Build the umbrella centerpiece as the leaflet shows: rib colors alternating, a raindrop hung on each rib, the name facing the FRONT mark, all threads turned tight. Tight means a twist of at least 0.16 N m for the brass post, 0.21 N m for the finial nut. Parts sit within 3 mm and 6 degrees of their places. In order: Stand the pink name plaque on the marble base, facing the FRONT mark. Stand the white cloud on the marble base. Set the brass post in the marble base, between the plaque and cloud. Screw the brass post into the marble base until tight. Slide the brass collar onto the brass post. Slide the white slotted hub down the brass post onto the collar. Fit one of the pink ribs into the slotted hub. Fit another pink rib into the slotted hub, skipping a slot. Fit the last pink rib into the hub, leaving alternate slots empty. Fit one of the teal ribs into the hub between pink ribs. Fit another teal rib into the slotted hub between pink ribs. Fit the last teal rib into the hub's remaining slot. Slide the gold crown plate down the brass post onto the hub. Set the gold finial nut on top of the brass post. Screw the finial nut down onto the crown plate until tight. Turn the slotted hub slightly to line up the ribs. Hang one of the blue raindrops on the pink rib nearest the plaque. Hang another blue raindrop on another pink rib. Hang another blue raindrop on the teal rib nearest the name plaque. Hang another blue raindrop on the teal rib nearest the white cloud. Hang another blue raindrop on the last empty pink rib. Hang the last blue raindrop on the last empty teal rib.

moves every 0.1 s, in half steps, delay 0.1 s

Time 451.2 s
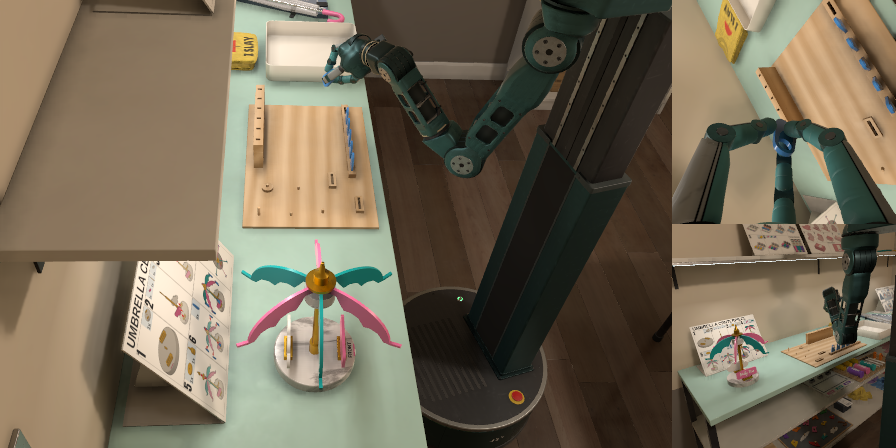C547 R510728591448576539526558422009t500481651i508505652m491505652e590738536

R469476375502464500500i488498494m511498494
R476478374502464498500i488498494m512498494
R482480373502462498500i489498494m511498495
R488484372503462496500i489499495m510499496
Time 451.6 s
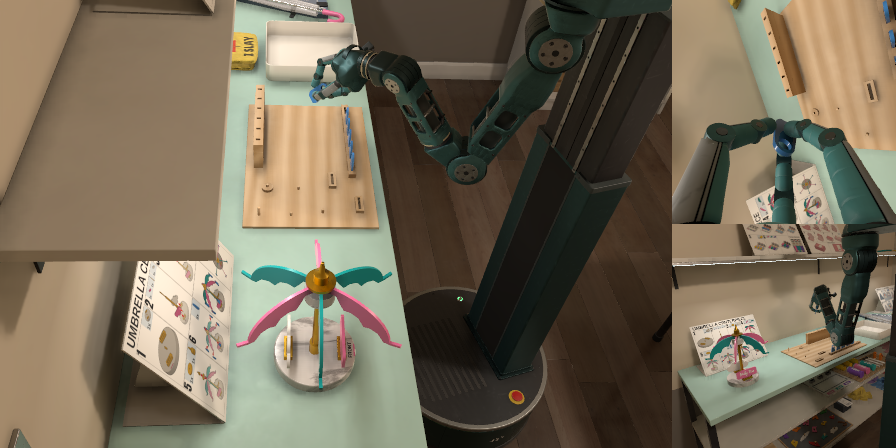C547 R503723565440575527543559432009t500481651i508505652m491505652e590739531

R494488371503462496500i489499495m510499495
R498492372503460494500i489499495m511499495
R505496371503460492500i489499494m512498494
R511502372504460491500i489499495m511499495
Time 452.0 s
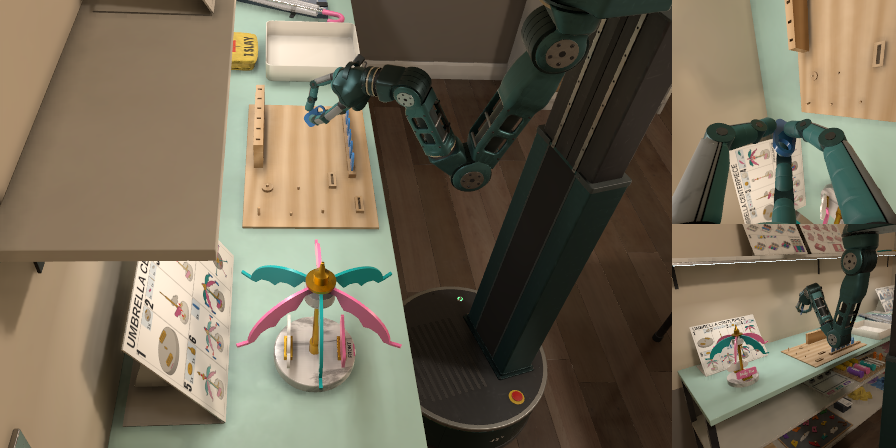C547 R502720539436576512561560448009t500481651i508505652m491505652e590739525

R516510373506460489500i489499495m511499495
R518522375509458485500i489499495m511499495
R519538380510460479500i489499495m511499495
R516556387513462474500i488498495m512499495
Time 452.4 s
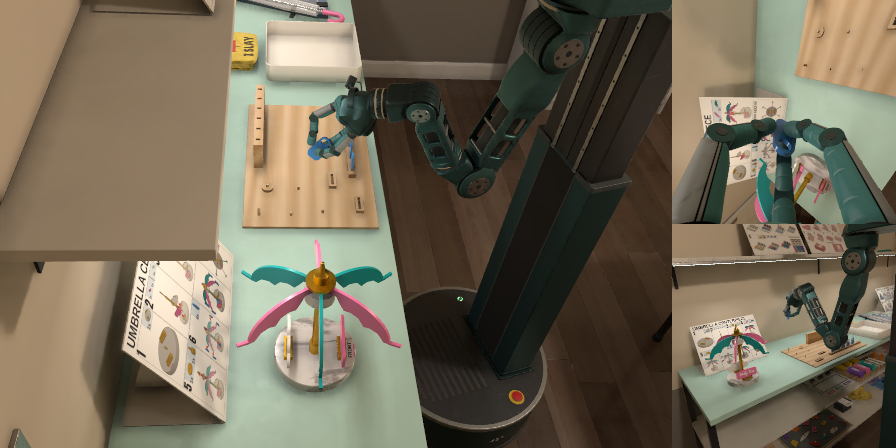C547 R505722512441581499577556470009t500481651i508505652m491505652e590739519

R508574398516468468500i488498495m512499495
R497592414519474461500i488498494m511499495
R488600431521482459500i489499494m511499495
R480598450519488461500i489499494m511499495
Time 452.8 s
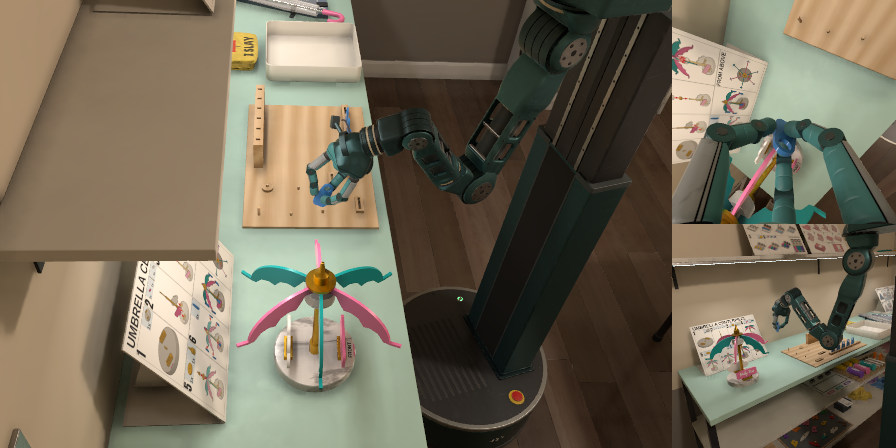C547 R507737491461592498592539495009t500481651i508505652m491505652e588737513

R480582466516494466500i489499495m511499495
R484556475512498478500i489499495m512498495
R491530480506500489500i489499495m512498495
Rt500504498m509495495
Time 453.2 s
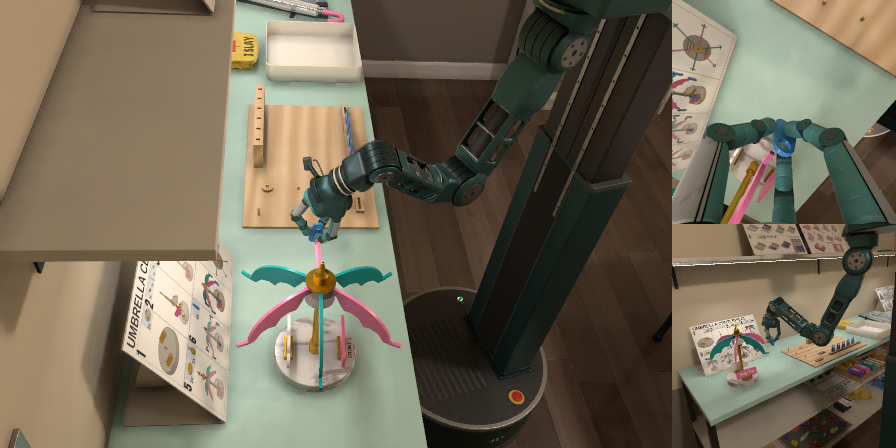C547 R504754483483598508599516504009t500481651i508505652m491505652e581734508

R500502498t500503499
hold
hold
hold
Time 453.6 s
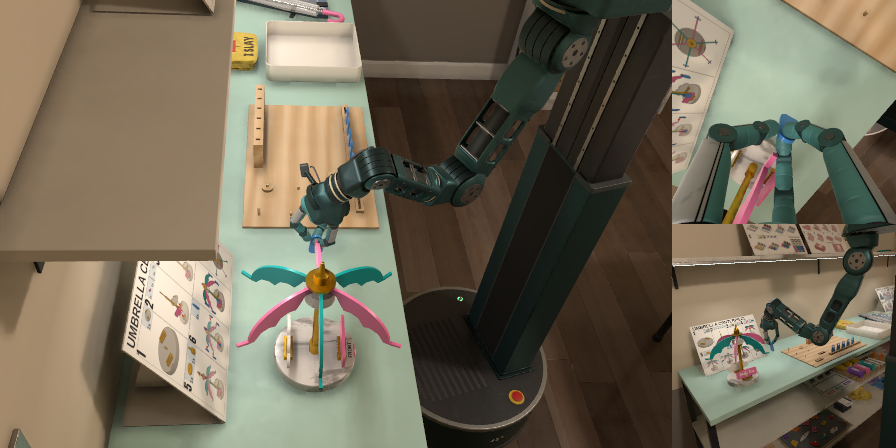C547 R504755482485598509599515504004t500485649i506504651m493504651e580733507

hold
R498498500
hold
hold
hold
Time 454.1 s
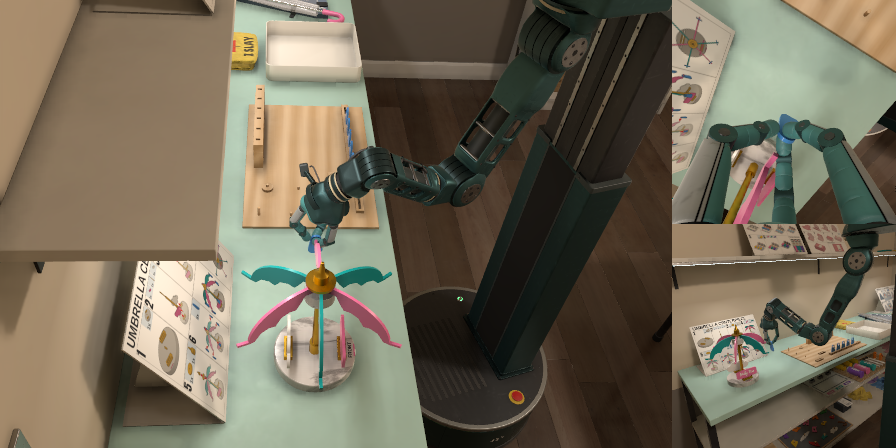C547 R504755482485598509599515504003t500485650i506504651m493504651e580733507

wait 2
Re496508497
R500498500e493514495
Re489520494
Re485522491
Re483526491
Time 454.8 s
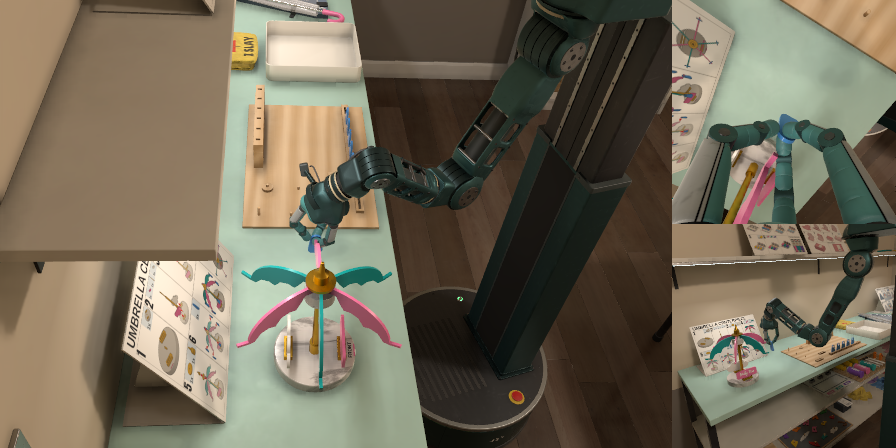C547 R504755482485598508599515504003t500485650i506504651m493504651e579735506

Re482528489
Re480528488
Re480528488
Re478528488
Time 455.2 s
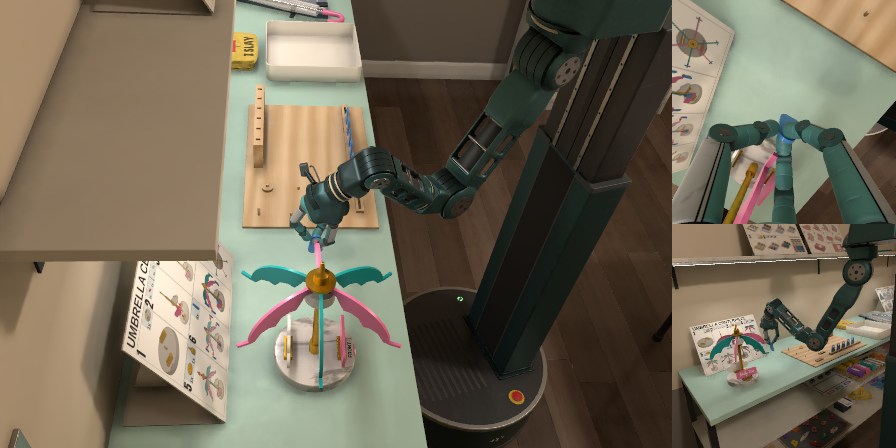C547 R504755482485598508599515504003t500485650i506504651m493504651e575741504

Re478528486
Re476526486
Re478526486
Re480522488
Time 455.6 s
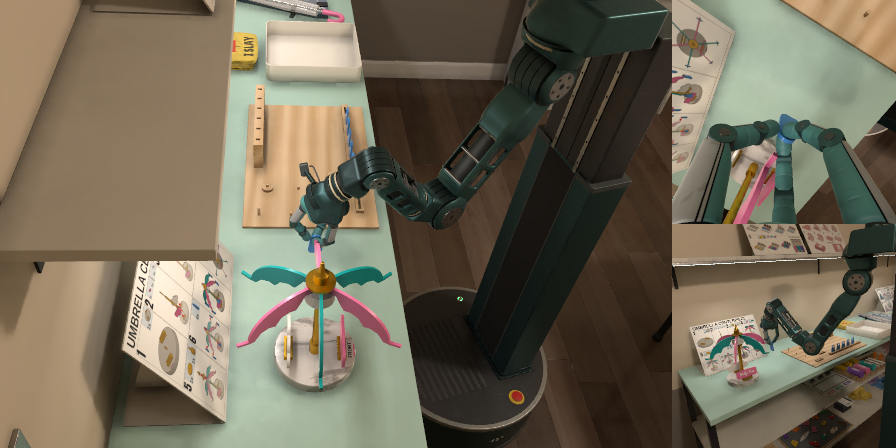C547 R504755482485598508599515504003t500485650i506504651m493504651e571747502

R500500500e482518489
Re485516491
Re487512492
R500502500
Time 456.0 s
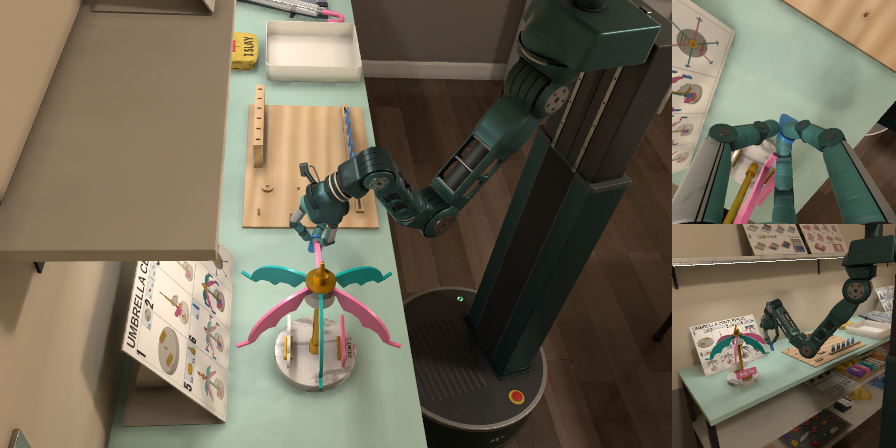C547 R504755482485598508599515504003t500485650i506504651m493504651e567751500

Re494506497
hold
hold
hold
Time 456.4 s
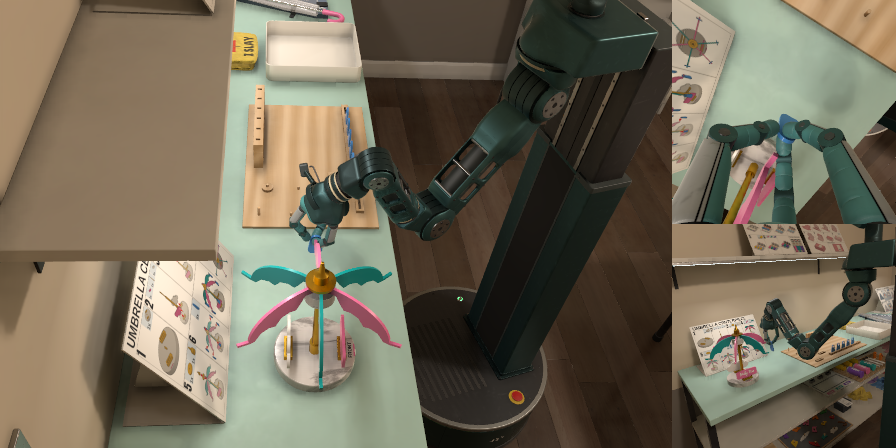C547 R504755482485598509599515504003t500485650i506504651m493504651e566752499

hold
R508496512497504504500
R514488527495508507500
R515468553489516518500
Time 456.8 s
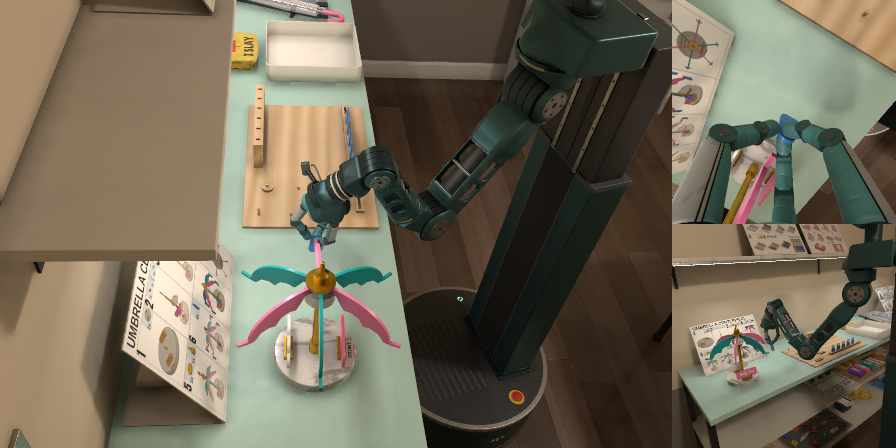C547 R505755483483598508599517502003t500485650i506504651m493504651e566753499

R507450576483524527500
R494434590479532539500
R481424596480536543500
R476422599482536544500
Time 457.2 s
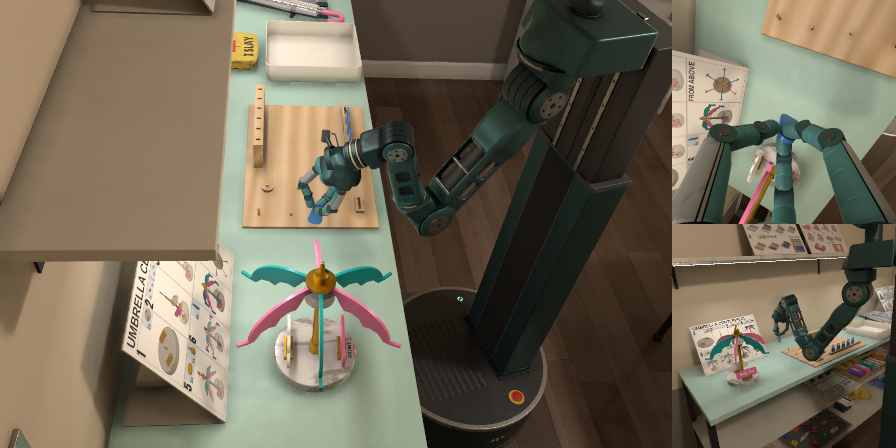C547 R504744498463593500591537481003t500485649i506504651m493504651e568756505

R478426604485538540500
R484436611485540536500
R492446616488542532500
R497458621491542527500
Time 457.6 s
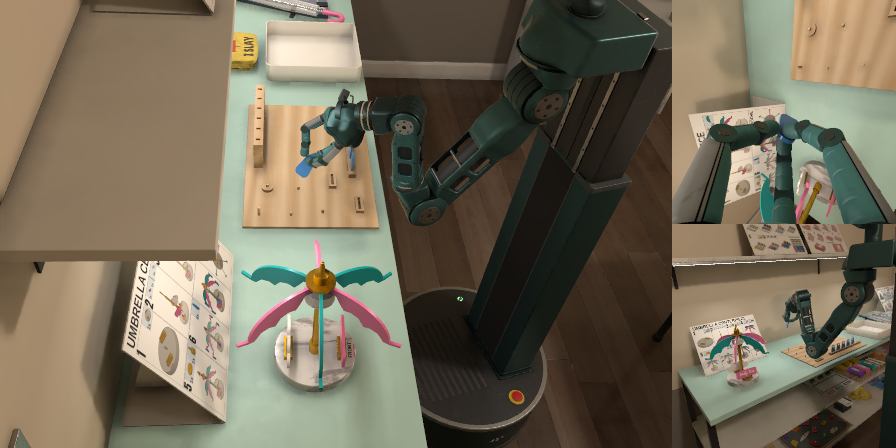C547 R500729520439580504570555454003t500485649i506504651m493504651e565756513

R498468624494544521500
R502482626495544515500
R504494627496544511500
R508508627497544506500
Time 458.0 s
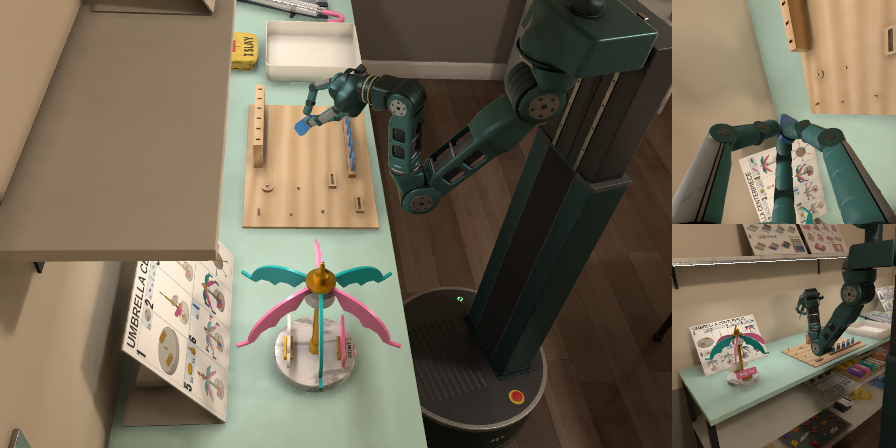C547 R500723546432571519544560434003t500485649i506504651m493504651e563756523

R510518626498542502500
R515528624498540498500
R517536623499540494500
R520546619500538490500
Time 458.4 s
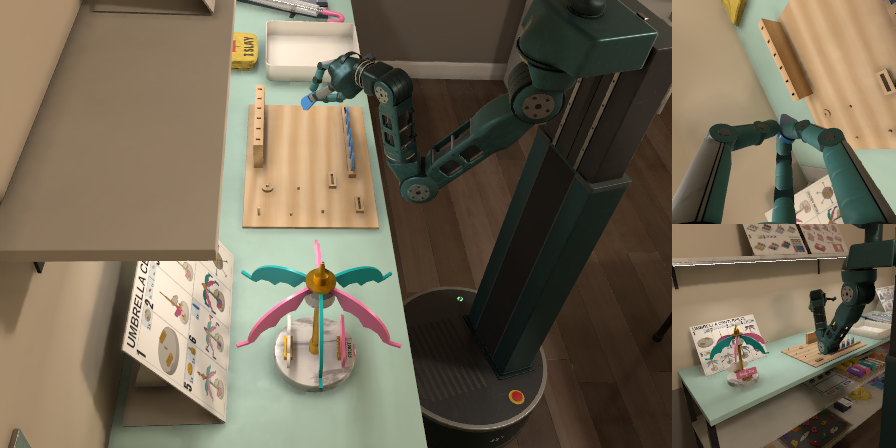C547 R502727573440571537523559422003t500485649i506504651m493504651e565757533

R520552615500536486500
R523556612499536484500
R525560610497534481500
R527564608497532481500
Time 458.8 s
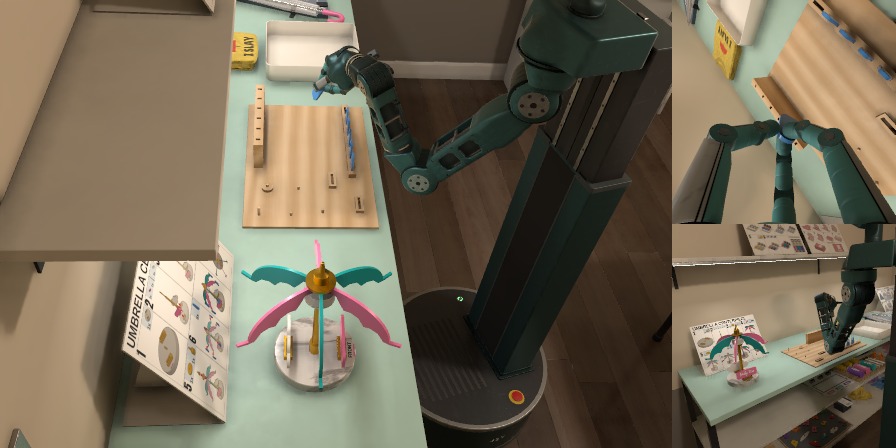C547 R507738597459577549508556418003t500485649i506504651m493504651e568758541

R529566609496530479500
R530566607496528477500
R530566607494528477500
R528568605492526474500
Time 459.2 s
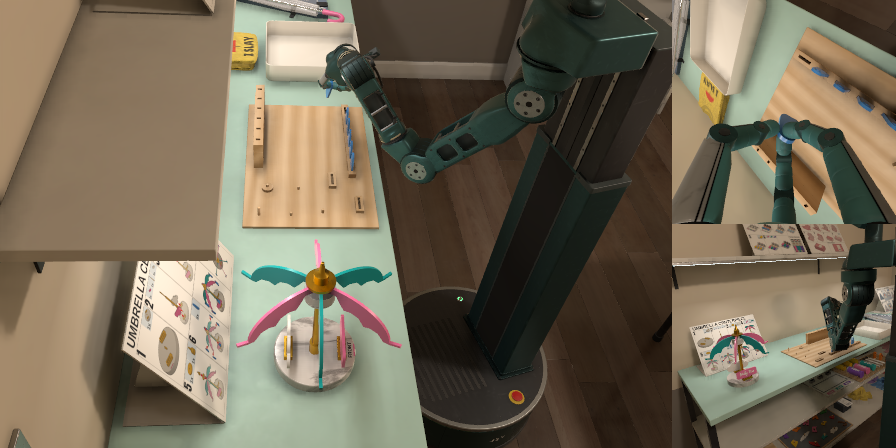C547 R514752619482583552499553415003t500485649i506504651m493504651e569756549

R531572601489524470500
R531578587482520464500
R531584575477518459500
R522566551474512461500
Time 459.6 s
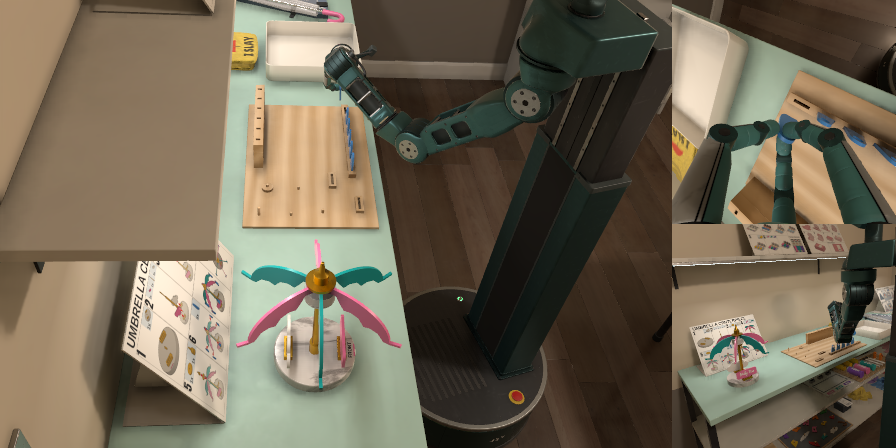C547 R521767639510589544496545411003t500485649i506504651m493504651e565749560

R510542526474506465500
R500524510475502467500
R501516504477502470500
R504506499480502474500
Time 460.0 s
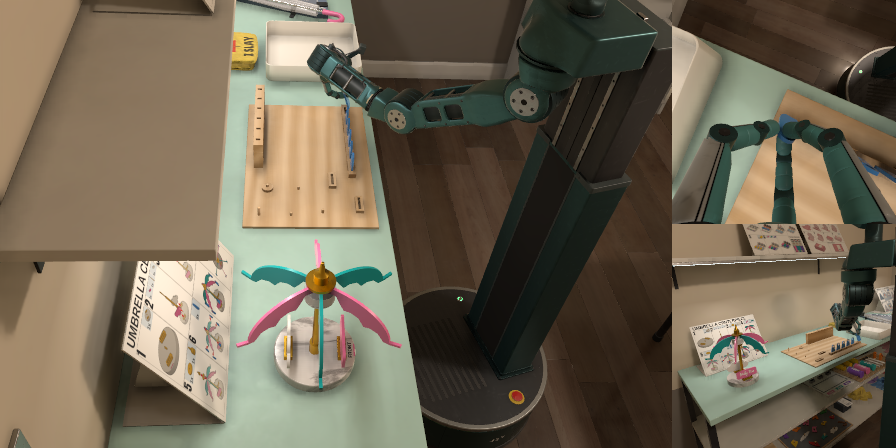C547 R524776644535590527501529404003t500485649i506504651m493504651e558735570

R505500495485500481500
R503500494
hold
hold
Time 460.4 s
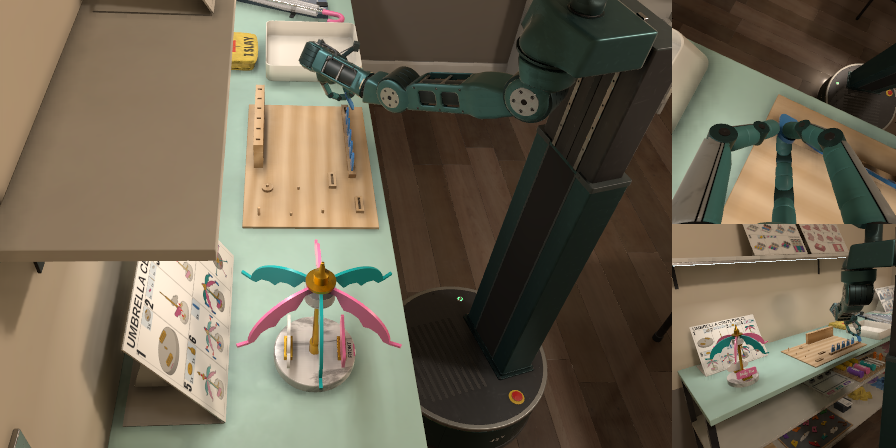C547 R525776643545587519503520402003t500485649i506504651m493504651e552723574

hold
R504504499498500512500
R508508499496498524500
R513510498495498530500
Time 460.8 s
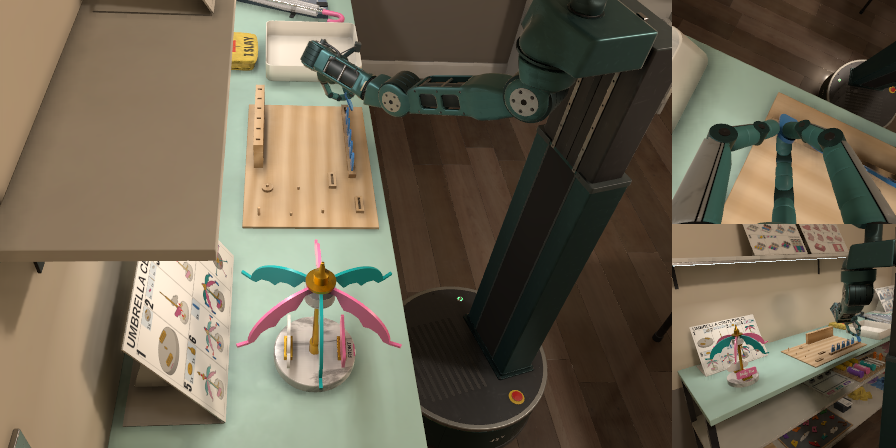C547 R526777643540590519502519402003t500485649i506504651m493504651e553726574

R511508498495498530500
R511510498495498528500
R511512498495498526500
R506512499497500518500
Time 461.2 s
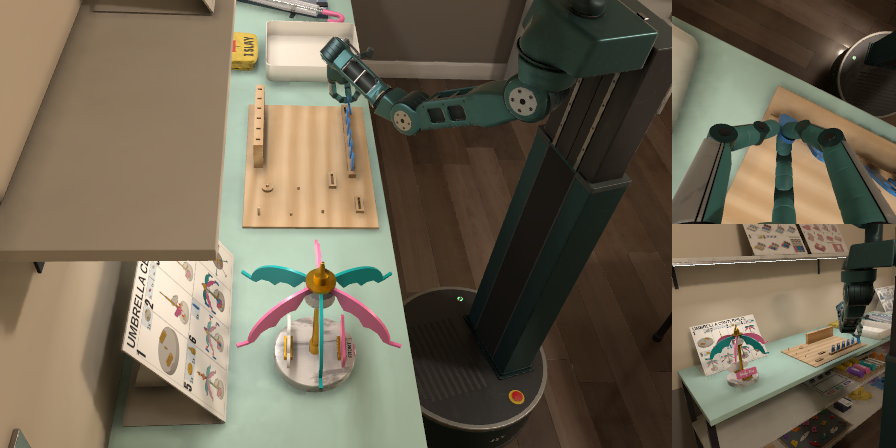C547 R527779643521597516500516401003t500485649i506504651m493504651e562738572

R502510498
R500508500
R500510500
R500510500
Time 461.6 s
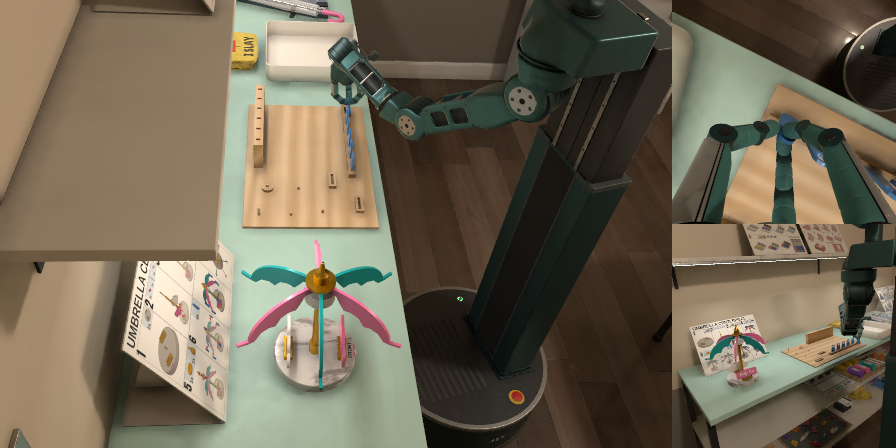C547 R527780642515598515499516401003t500485649i506504651m493504651e565741572

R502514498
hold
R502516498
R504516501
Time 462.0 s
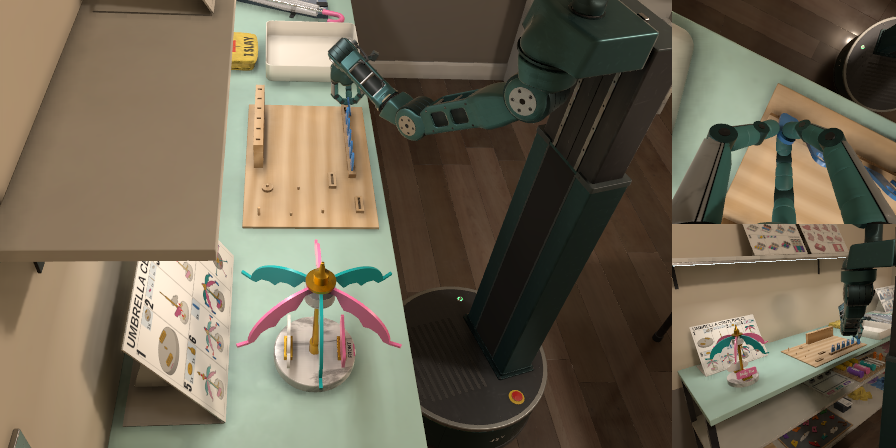C547 R527780642515598516499516401004t500485650i506504651m493504651e565741572

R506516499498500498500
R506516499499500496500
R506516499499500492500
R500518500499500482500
